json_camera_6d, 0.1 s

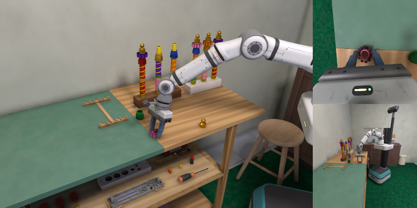R -4 126 1272, -22 91 35, -61 -41 68, 44. Base. Camera 1547, 1 -86 -50
{"arm": {"position": [-0.004, 0.126, 1.272], "rotation": [-0.760, 0.065, -0.647, -0.613, -0.405, 0.679], "gripper": 0.044}, "base": [0.000, 0.000, 0.000]}

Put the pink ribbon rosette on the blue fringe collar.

{"arm": {"position": [0.000, 0.097, 1.265], "rotation": [-0.767, 0.062, -0.639, -0.606, -0.400, 0.688], "gripper": 0.043}, "base": [0.000, 0.000, 0.000]}
